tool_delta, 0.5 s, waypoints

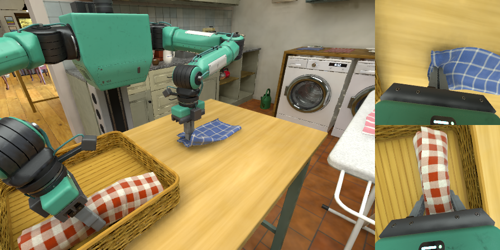R -213 346 270, 31 94 16, 67 -9 -74, 59. L -4 340 577, 0 100 1, 74 0 67, 2. Base. Camera 380, -1 46 89, 100 3 0

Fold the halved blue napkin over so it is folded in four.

R499499503501500500526 L500500499501500500552 B500500500
